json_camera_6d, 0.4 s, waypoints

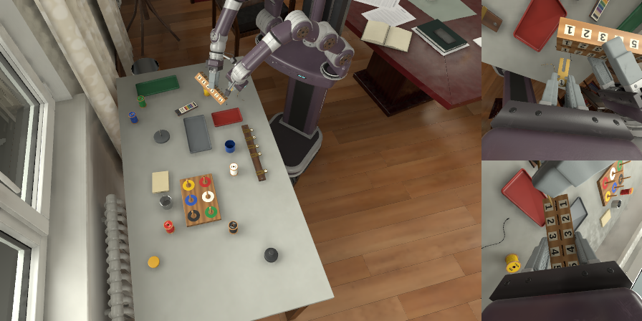R -131 -364 1627, -14 91 38, -22 34 -91, 49. L -35 -355 1601, -19 7 98, -70 -71 -8, 19. Base. Camera 1373, 0 -53 -85
{"right": {"position": [-0.131, -0.364, 1.627], "rotation": [0.966, 0.211, -0.149, -0.216, 0.344, -0.914], "gripper": 0.049}, "left": {"position": [-0.035, -0.355, 1.601], "rotation": [-0.693, 0.697, -0.186, -0.696, -0.713, -0.079], "gripper": 0.019}, "base": [0.000, 0.000, 0.000]}

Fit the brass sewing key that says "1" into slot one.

{"right": {"position": [-0.132, -0.365, 1.627], "rotation": [0.966, 0.211, -0.151, -0.218, 0.342, -0.914], "gripper": 0.039}, "left": {"position": [-0.042, -0.348, 1.606], "rotation": [-0.692, 0.696, -0.191, -0.695, -0.714, -0.084], "gripper": 0.000}, "base": [0.000, 0.000, 0.000]}
